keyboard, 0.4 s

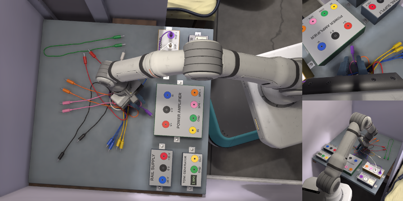R -52 1365 120, 42 83 -37, -66 -1 -76, 21. Base. Camera 1427, -1 100 10, 100 1 0

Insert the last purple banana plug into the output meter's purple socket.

> d24 f28 s21 k6 q1 l7
